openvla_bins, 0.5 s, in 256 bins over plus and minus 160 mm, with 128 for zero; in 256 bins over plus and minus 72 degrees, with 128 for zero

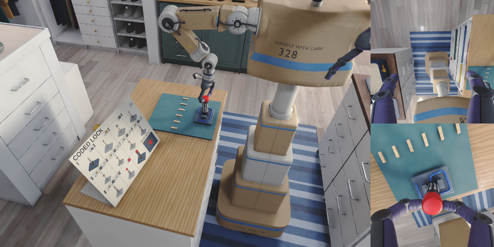R 110 -130 1436, -3 70 71, 59 -56 58, 29, tips 0 -23 129, 0 23 130. L 493 -130 760, 0 72 70, -97 -15 16, 126, tips 0 75 146, 0 -74 147. Base. Camera 1062, -1 -71 -70

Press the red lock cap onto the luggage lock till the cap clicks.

128 134 134 128 127 129 29 128 128 128 128 128 128 128 128 128 128 128 128 255 128 128 128 128 128 128 128 128 128
